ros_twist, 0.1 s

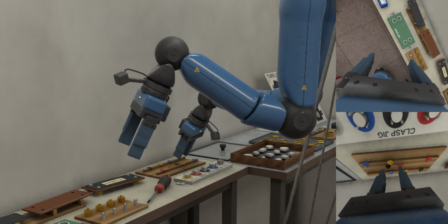R 547 -258 56, 47 -7 -88, 13 99 -1, 37. L 402 401 231, 37 21 -91, 63 -77 8, 94. Base. Camera -159 1486 504, 39 -91 -16, -92 -40 -1

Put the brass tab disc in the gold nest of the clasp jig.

right_twist: {linear: {x: 0.002, y: -0.008, z: -0.013}, angular: {x: 0.00, y: 0.00, z: 0.00}}
right_gripper: {position: 0.012}
left_twist: {linear: {x: 0.000, y: 0.000, z: 0.000}, angular: {x: 0.00, y: 0.00, z: 0.00}}
left_gripper: {position: 0.094}
cmd_vel: {linear: {x: 0.000, y: 0.000}, angular: {z: 0.00}}
